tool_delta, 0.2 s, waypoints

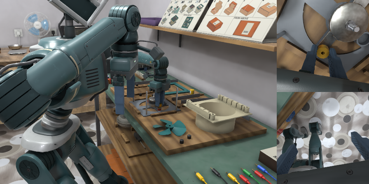R -32 233 606, 0 100 0, -18 0 -98, 110. L 111 463 1168, 0 100 -1, 71 0 71, 24. Base. Camera 1333, 0 33 95, 100 -1 0

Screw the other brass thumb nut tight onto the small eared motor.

R500500500 L500500500500500453515 B500500500
